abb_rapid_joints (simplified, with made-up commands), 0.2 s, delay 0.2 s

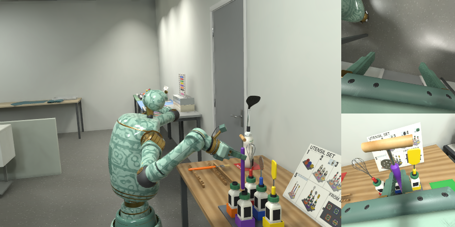R joints 148 112 -90 93 -106 82 -45, 422 -665 1111, 91 0 -42, 0 -100 -1, 15. L joints 109 34 75 94 40 128 5, 196 676 965, 0 0 -100, 0 100 0, 110. Torso joints 207. Base. Camera -64 -1811 1502, 17 97 -16, 98 -18 -5
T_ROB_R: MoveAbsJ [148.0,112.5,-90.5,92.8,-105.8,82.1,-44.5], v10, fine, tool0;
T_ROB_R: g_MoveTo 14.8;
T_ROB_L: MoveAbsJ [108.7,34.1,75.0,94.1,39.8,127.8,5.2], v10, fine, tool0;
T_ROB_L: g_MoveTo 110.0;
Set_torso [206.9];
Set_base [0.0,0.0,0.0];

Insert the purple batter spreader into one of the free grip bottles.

T_ROB_R: MoveAbsJ [150.2,113.4,-94.0,91.6,-105.5,80.3,-46.1], v80, fine, tool0;
T_ROB_R: g_MoveTo 0.0;
Set_base [-0.2,0.2,0.0];
